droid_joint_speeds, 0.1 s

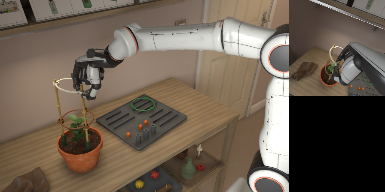R joints -15 2 101 -9 37 16, 664 209 364, 11 30 -95, 99 -9 9, 5, tips 25 46 154, 26 82 156, 9 64 89, -14 60 80, -31 59 72. Torso joints 526. Camera -91 653 887, 61 -60 -52, -70 -71 1

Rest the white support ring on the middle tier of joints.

[0.03, -0.01, -0.18, 0.03, 0.24, -0.12, 1.00, 0.000, 0.000, 0.000, 0.000, 0.000, 0.000, 0.000, 0.000, 0.000, 0.000, 0.000, 0.000, 0.000, 0.000, 0.000, 0.000]
